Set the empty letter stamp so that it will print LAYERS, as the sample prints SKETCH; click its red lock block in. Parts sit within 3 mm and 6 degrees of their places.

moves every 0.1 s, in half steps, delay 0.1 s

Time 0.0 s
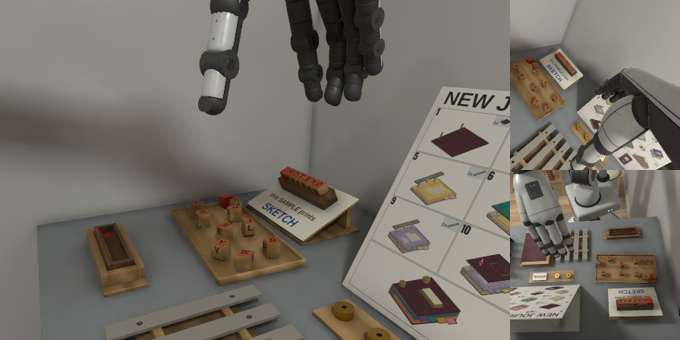C516 R506506349501600500566499575136t521485675i530648677m506649678r482650673l460647646e387453303

hold
B495500500
B482500500
B468500500
B463500500
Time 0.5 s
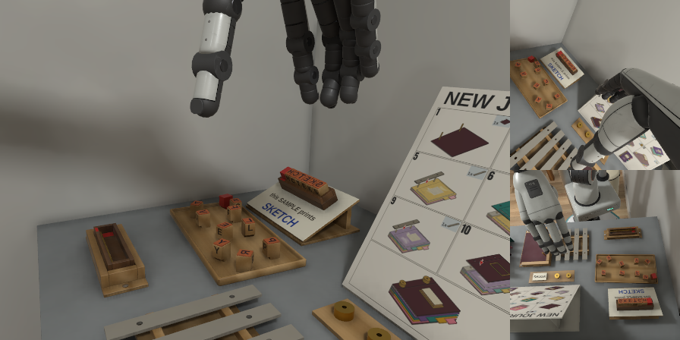C516 R504507346500600500566500575136t521485675i530649677m506649678r482650673l460647646e385453300

B470500500
B485500500
hold
hold
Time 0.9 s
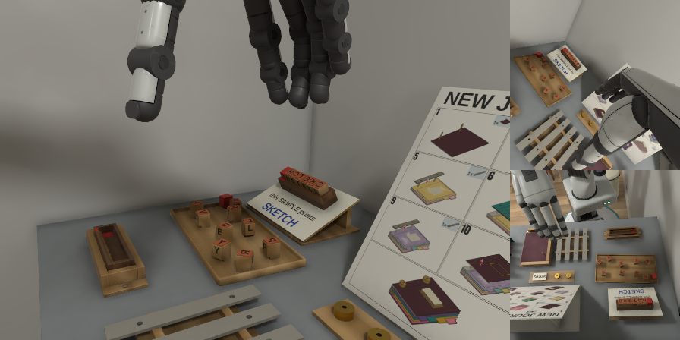C516 R496506337501600501566499575136t521484675i530649677m506649678r482650673l460647646e376453291

R502500502
hold
hold
hold
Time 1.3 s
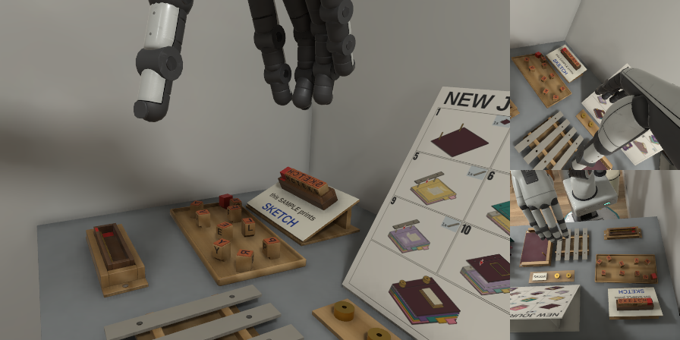C516 R496506338501600500566499575136t521484675i530649677m506649678r482650673l460647646e377453292

hold
Rm500499500
Ri498500500m500483501r500491501l500499501
Ri495500500m501438481r500454496l502475509
Ri493500499m502420447r502414462l507431500
Ri494500499m503440437r503425433l510413463
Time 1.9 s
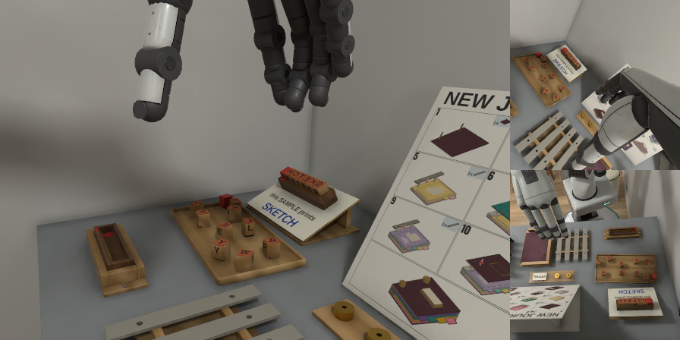C516 R496506338500600500566499575129t521484675i528648677m506622676r482632674l461640649e377453291

Rm502477455r503462431l506442435
Rm501495482r501493461l502481444
Rm500499491r501500487l500500474
Rm500500494r500500497l501500497
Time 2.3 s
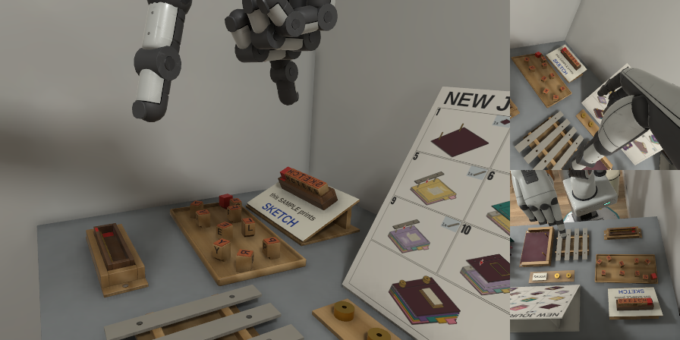C516 R496506338501600500566499575100t521484675i522648676m509562612r486557598l469555593e377453291

Rr500500498l501500497
hold
Rl501500497
Rl500500499
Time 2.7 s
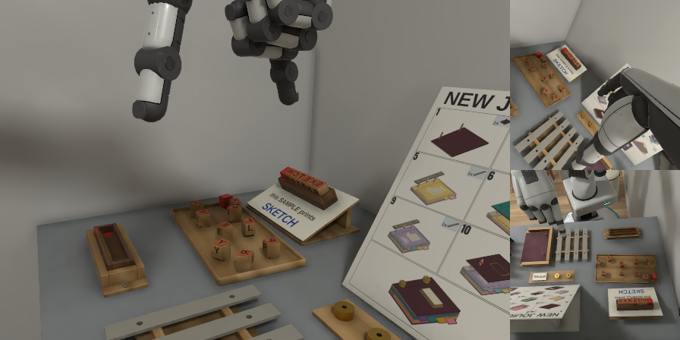C516 R496506338500600500566499575100t521484675i522648676m509562606r486557594l470555586e377453291

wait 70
R500500502500498500500t500501501i500495502
R500500508500496500500t500506501i500486502
R501504520500492500500t500511502i500482502
R502508534500486500500t500515501
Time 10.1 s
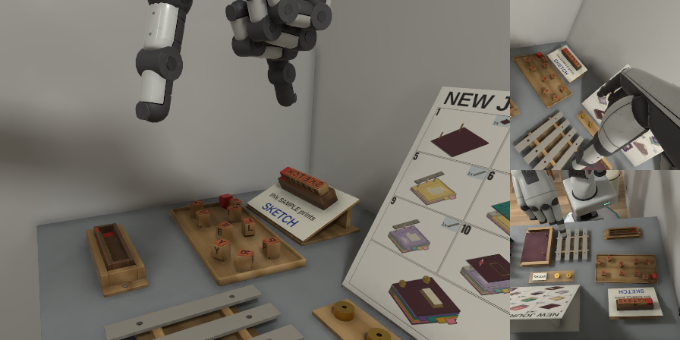C516 R497506339501600500565499576094t521487676i522642678m509562606r486557594l469555585e377453291

R505514546502480500500t500513500i500490500
R505518554502476500500t500509500i500489500
R505526556502474500500t500510500i500489500
R505532558502474500500t500511500i500490500
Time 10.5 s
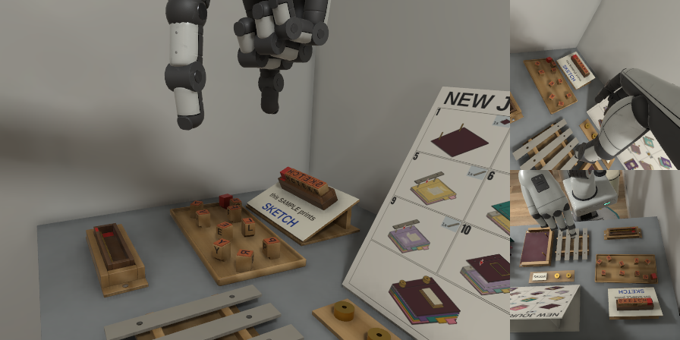C516 R497509348501600500554500584068t522503677i522624678m509562606r486557594l469555585e383452292

R505540556502474498500t500510500i500489500
R505548558504474498500t500509500i500489500
R505554558504474500500t500510500i500495500
R505558558504474500500t500510500i500495500
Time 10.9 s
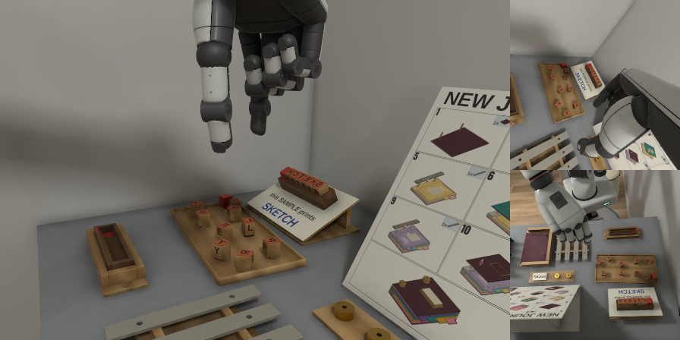C516 R498518361501600501536499593049t521515677i522610678m509562606r486557594l469555585e393452295

R505560556504474500500t500510500
R505562556502474500500t501509499i501486498m500500498r500500498l501501498
R505562558502474500500t500500499i500499500m501500500r501500500l501501500
R505560556504474500500t500504499i500497499m500500501r500500501l501500500
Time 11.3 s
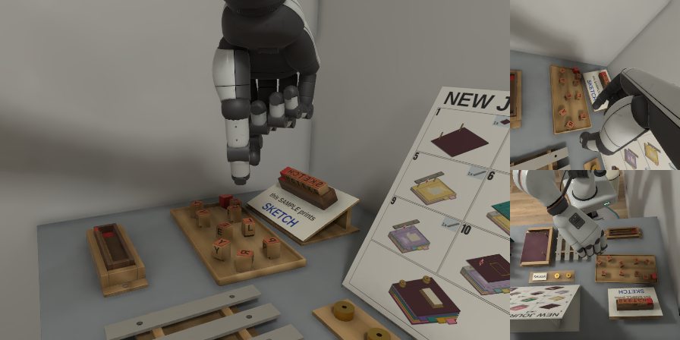C516 R500531374500600501517499599033t522528677i522603678m509562605r486557593l469555585e405453300

R505556556504474500500t499499500i499505500m500500501r500500501
R505550556504474500500i499503500
R505542558504474500500
R505536556504474500500
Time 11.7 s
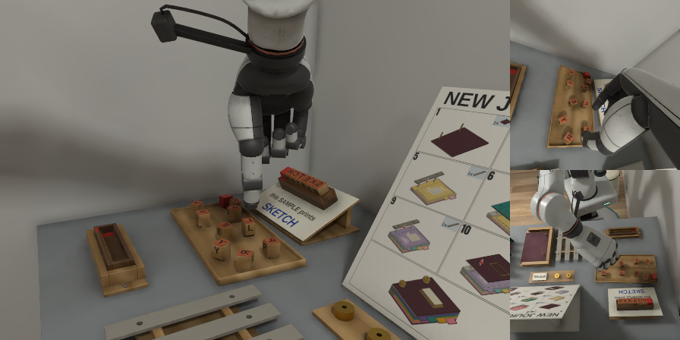C516 R501544387499600502496498600032t521529676i522603678m509562606r486557594l470555585e417457307

R505528556502476500500
R505520554502476500500
R505512546504478500500
R502508536504484500500
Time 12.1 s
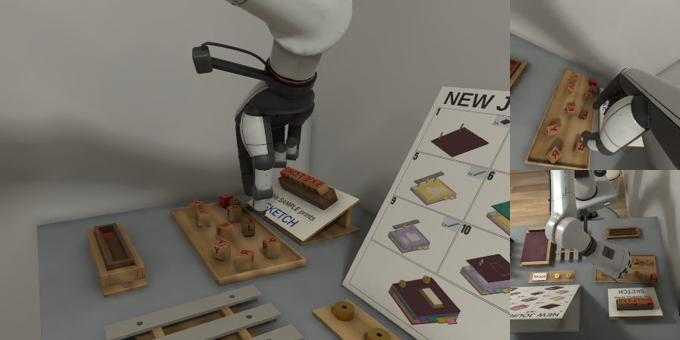C516 R502550398499600503479497598034t521528676i521605678m509562605r486557594l470555585e429463316

R501504524502490500500
R501500512
R500498502502498500500
hold
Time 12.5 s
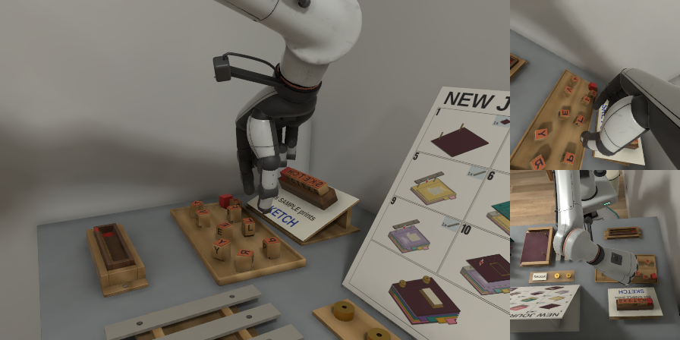C516 R503552405498600504468496595034t521528676i521605678m509562605r486557594l470555585e433467320

hold
hold
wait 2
R498496498
hold
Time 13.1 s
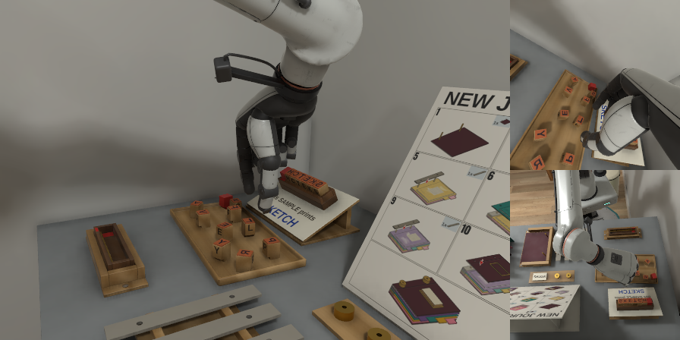C516 R503552405498600505468495595034t521528676i521605678m509562605r486557594l470555585e433467320

hold
hold
R490514503500502500500t500504500i500496500
R484528507
R482540509498502498500t500504500i500496500
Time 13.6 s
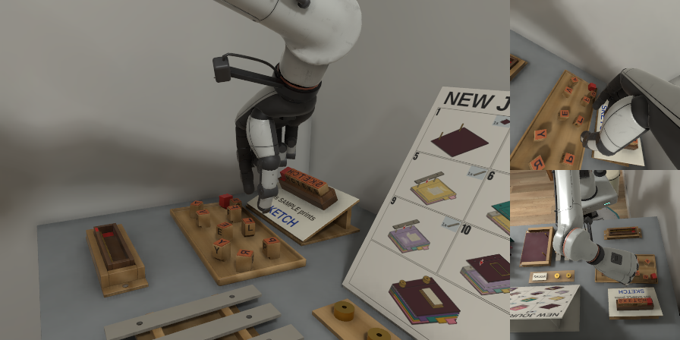C516 R502553406498600504469495595033t521529676i522604678m509562605r486557594l470555585e433467320

R486542507t500503500i500496500
R490538503t500503500i500496500
R496528498t500503500i500496500
R500516498t500503500i500495500
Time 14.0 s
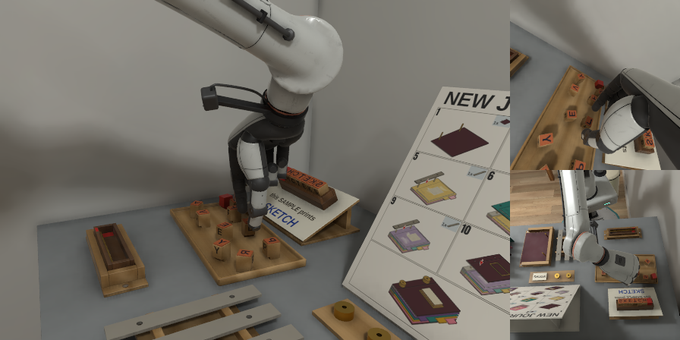C516 R499562407499600503469497595025t521534676i522599678m509562605r486557594l470555585e433467321

R500508498t500503500
Rt500503500i500495500
Rt500503500i500495500
Rt500503500i500495500
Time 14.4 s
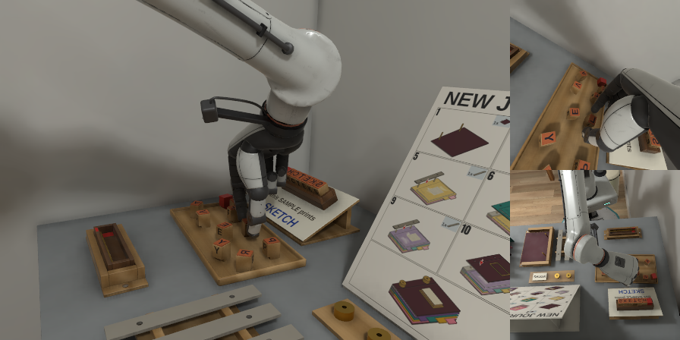C516 R499565407499600503469496595020t522537676i522595678m509562605r486557594l470555585e433468321

Rt500503500i500495500
Rt500504500i500495500
Ri500495500
Rt499504500i500495500
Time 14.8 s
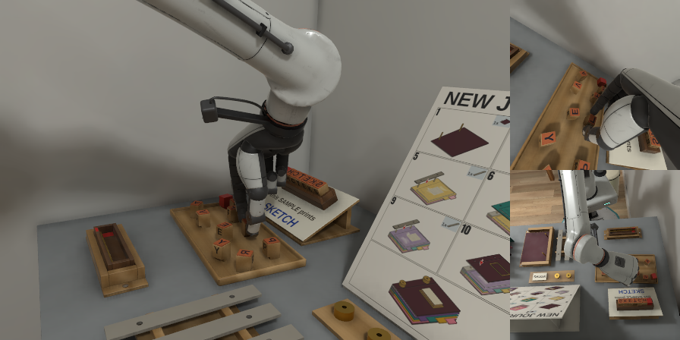C516 R499565407499600503469496595013t522541676i522588678m509562605r486557594l470555585e433468321

Rt499504500i500495500
Rt499500500i500497500
R498490500502500502500t501507498i501492497m500500499r500500498l500500499
R498482500t502515495i503484494m500500495r500500496l500500496
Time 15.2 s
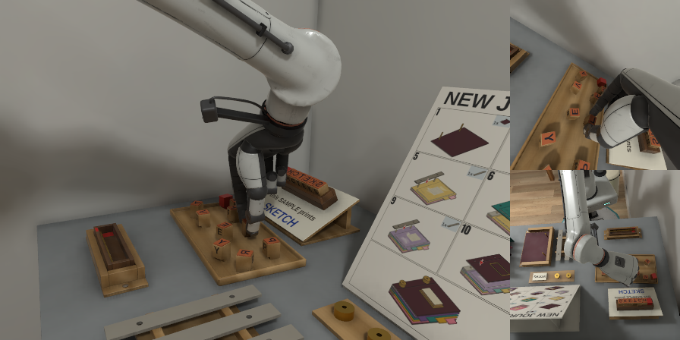C516 R499565407499600503469496595008t521543677i522584679m509562605r486557594l470555585e433467321

R500464500t503523493i504479492r500500496l501500496
R498448498m500500495r500500496l501501496
R492446494500506500500i503479492m500500496r500500496l501501496
R483458487500516500500m500500496r500500496
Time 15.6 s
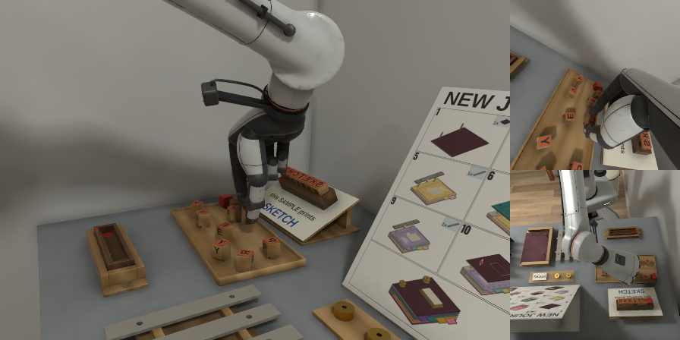C516 R499558408498600504469495595006t521545676i523582678m509562600r486557589l470556581e432466320

R465476474500532500500m500500496r500501496l501501497
R446490461500546500500m500500496r500501496l500501497
R433496452500556500500m500500496r500501496l500501497
R431498450500558500500m500500496r499501497l500501497
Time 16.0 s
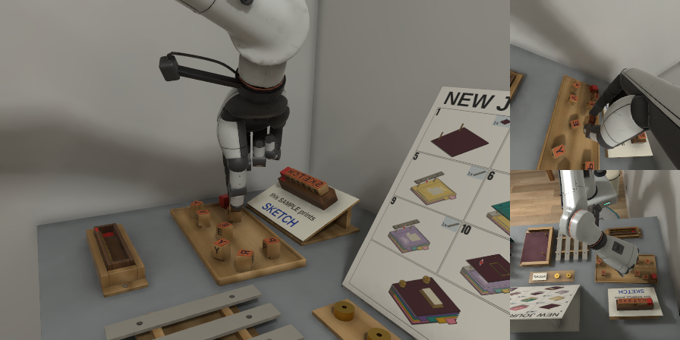C516 R492552402499600505492495600006t521545676i523582678m509562595r486557584l470557576e419458312

R433500452500558498500m500500496r499501497
R444500459498550498500m500501497r499502498l500501498
R454498466498540500500
R462498470498534500500
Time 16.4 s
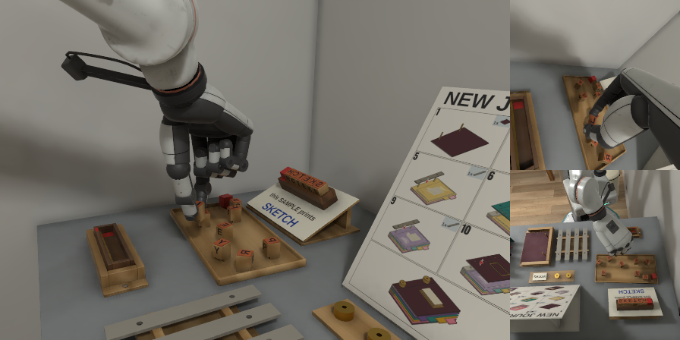C516 R479552392501600505533495594006t521545676i523582678m509563591r486558580l469558573e395452297

R462498472498532500500m500501499r500502499l500501500
R463498474498532500500
R465500474496532500500
R467500474496530500500
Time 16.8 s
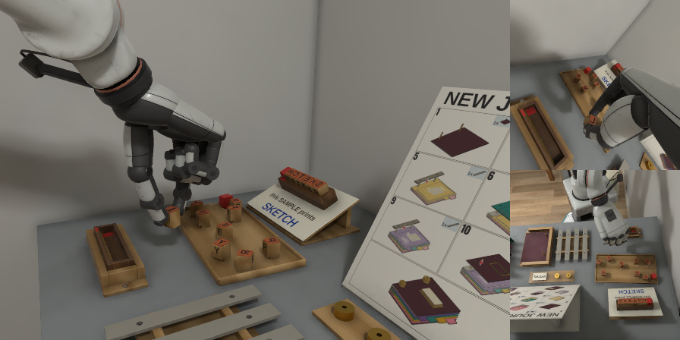C516 R470552386502600505557495582007t521545676i523582678m509564590r486561579l469560572e384453287

R469498474498530500500
R469498474498530500500
R467498476498530500500
R467498476496532500500
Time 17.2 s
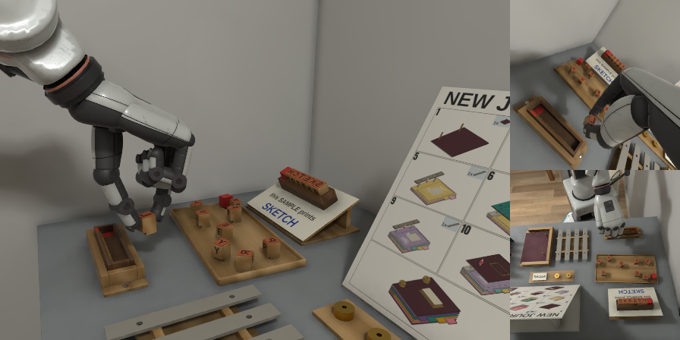C516 R463552381503600504574495567007t521545676i523582678m509564589r486561579l469560572e377455278

R464500472496534500500
R471504476498530500500
R485510485498518500500
R498514496
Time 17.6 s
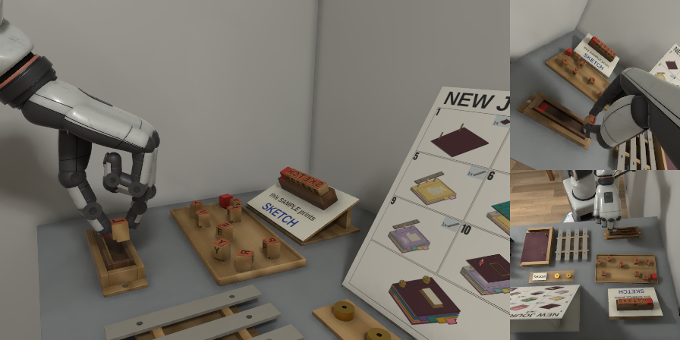C516 R455552375503600504587495548007t521545676i523582678m509564589r486561579l469560572e375457268

R500516500
R500510500
hold
R502500498
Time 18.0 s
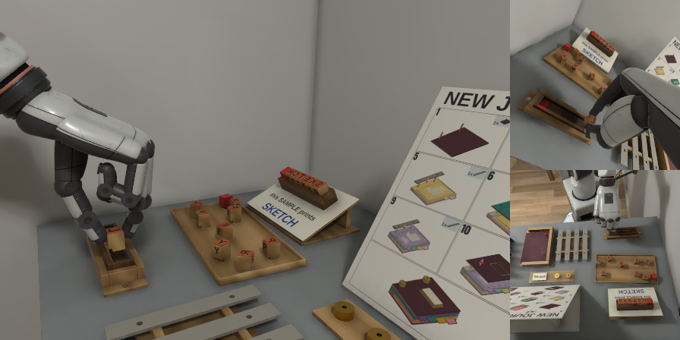C516 R455555375503600503589496546007t521545676i523582678m509564589r486561579l469560572e377457269

hold
hold
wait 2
R502500502
hold
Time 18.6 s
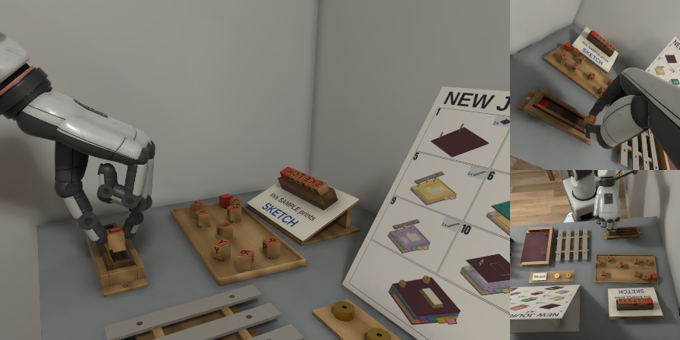C516 R455555375503600502589496546007t521545676i523582678m509564589r486561579l469560572e376457269

hold
hold
R500502498
R500506498500502500500
R500510500500502502500t504522494i504480493
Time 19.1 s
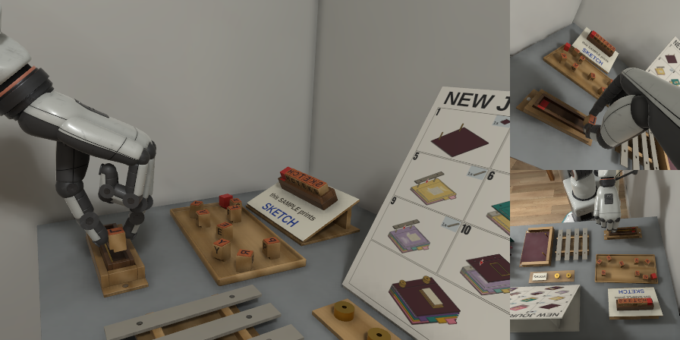C516 R455556375503600502589496546007t521545676i523582678m509564589r486561579l469560572e377456270

R500512500500502504500
R502510498
R502508498
R502506500
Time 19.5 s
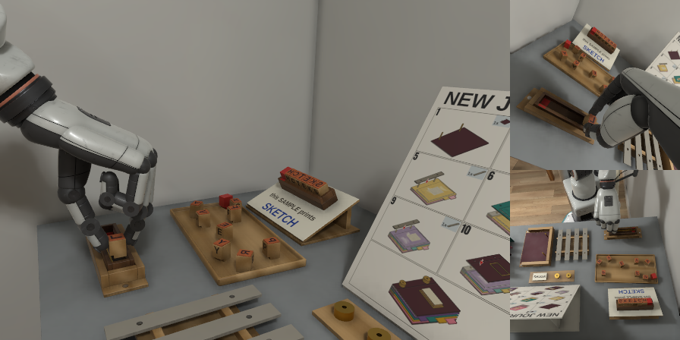C516 R455558375501600502589498545007t522546676i524583678m509564589r486561579l469560572e377456271

R506504500
R506504498
R506506496
R504508496
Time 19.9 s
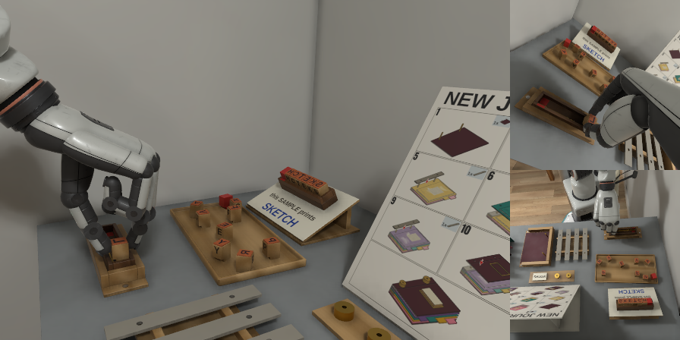C516 R456559375501600502589498545007t522546676i524583678m509564589r486561579l469560572e378456272

R502508496
R500506498
hold
hold
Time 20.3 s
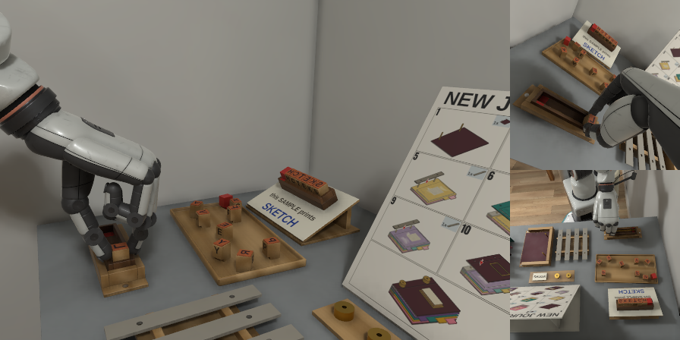C516 R456561374501600502589498545007t523546676i524583678m509564589r486561579l469560572e378456273

R500502498t502517495i501483494
Rt501506498i500493498
Rt500499500i501500500
Rt500499500i501501500
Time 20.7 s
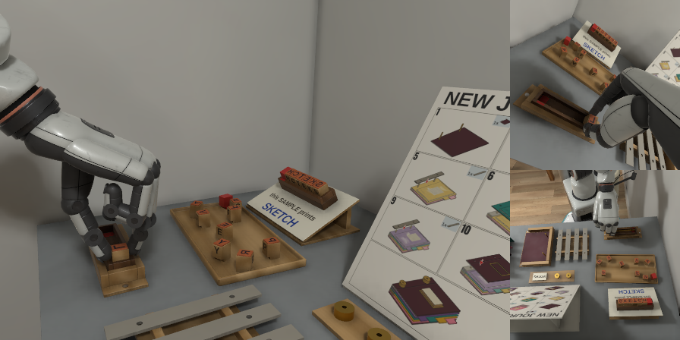C516 R456561374502600502589497545007t522545676i523583678m509564589r486561579l469560572e378456273

R502500500t500499500i500502500
R502496500t500498500i500502500
R500490500t500495500i499506500m500499502r500499501l500499501
R500482500t500490500i499512500m500497505r500500505l501497504
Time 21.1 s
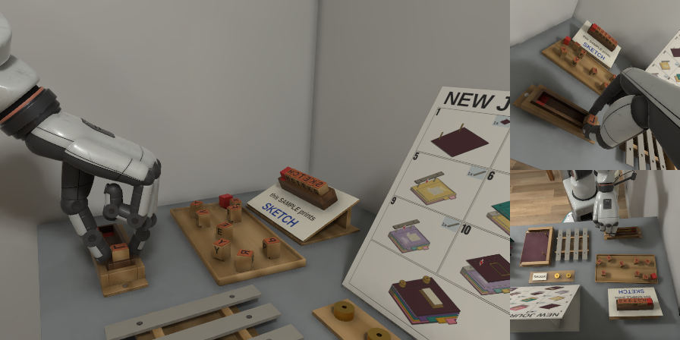C516 R456561374501600502589498545011t522543676i524585679m509564589r486561579l469560572e378456273

R500464500t499486500i498516500m500496508r500498505l502496506
R502452506500498500500i498514499m499499509r500498509l501499506
R509460524500490500500t500495500m499500509r500499506l500499503
R518478545498480500500t500499500m500501507r500501505l500500502
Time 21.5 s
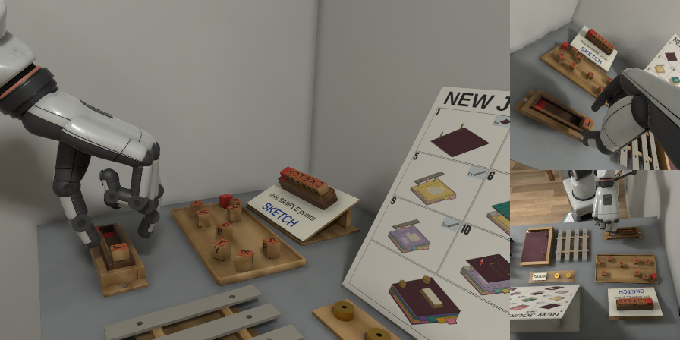C516 R456554375502600503589497545031t521529676i522602678m509561598r486559586l470556578e376456270

R528492575498466500500m500500503r500500503l500500502
R536498600500456500500m500501502r500500503l501500502
R538500604502456500500r500499502l501500502
R537498598504458500500r500499502l501500502
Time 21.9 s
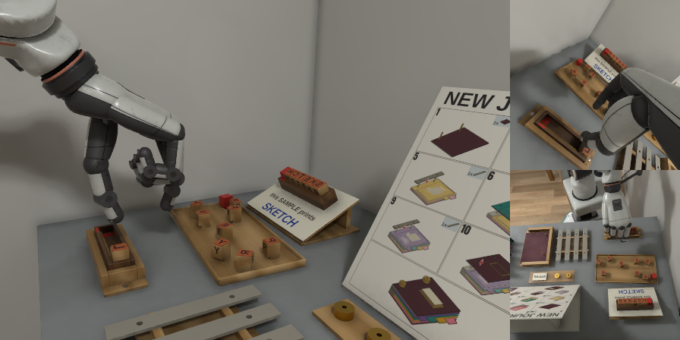C516 R462551390501600501576498565034t521528676i521605678m509561604r486558592l469556581e384453283

R535498594506458498500m500500501l500500502
R535498594506458498500l500500502
R535498592504460500500l500499502
R531498582506464500500
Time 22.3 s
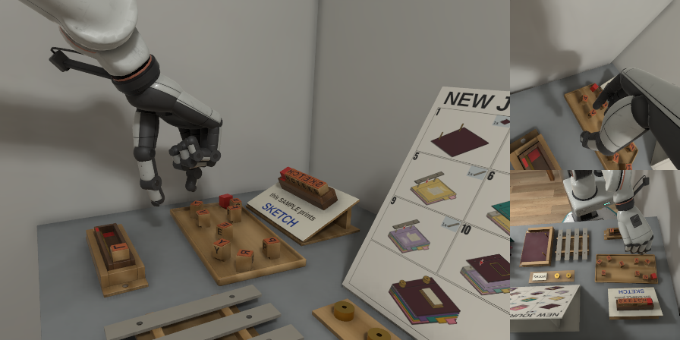C516 R469551411501600501552498585034t521528676i521605678m509562605r486557594l469556584e397452301

R524500569506470500500
R514508541506482500500
R507518516504492500500
R502518502
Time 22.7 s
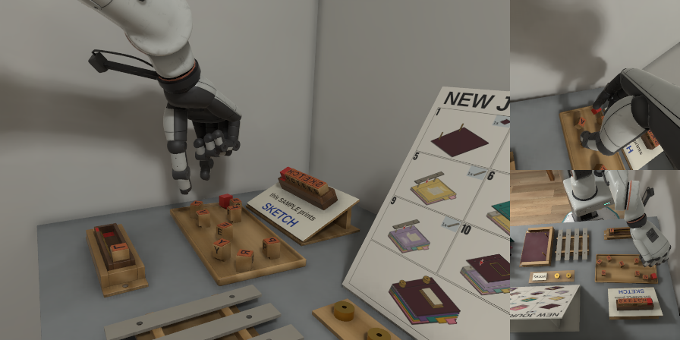C516 R475552425501600502533497594034t521528676i521605678m509562605r486557594l469555585e407456314

R498512500
R498508498
hold
hold
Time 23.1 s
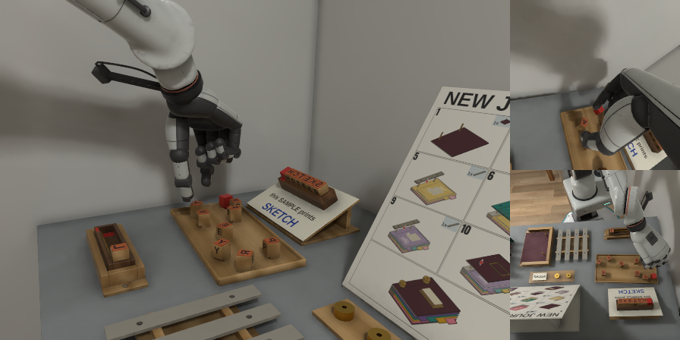C516 R475556426501600504531496595034t521528676i521605678m509562605r486557594l469555585e408456315

hold
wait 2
R498496498
hold
hold
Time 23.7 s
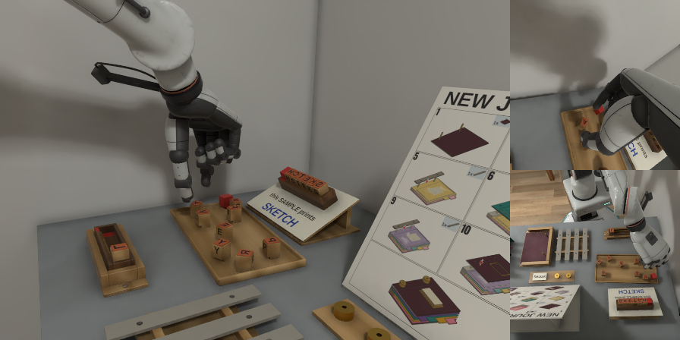C516 R475556426501600504531496595034t521528676i521605678m509562605r486557594l469555585e408456315

hold
R498508500t500505500i500496500
R498518502500502500500
R498528504
R498528502t500504500i500497500
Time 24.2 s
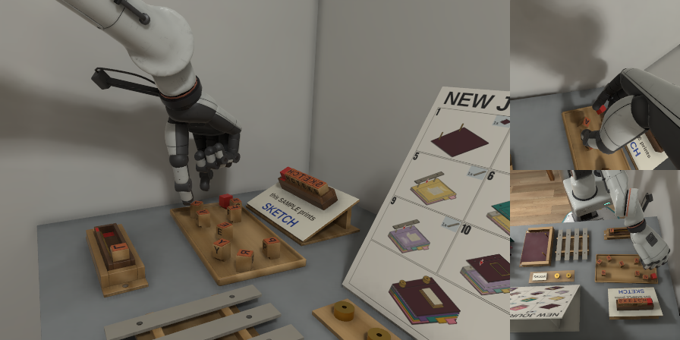C516 R475558427501600504532496595028t522532676i521602678m509562605r486557594l469555585e408456316

R498524500502500500500i500497500
R500516500t500503500i500496500
R500510498t500504500
R498506498i500496500
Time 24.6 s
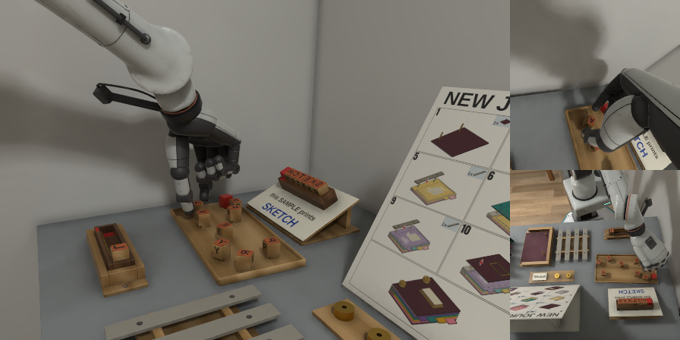C516 R475563428501600504532496595024t522536677i522600678m509562605r486557594l469555585e410457318

Rt500504500
Rt500503500i500496500
Rt499504500i499496500
Rt499504500
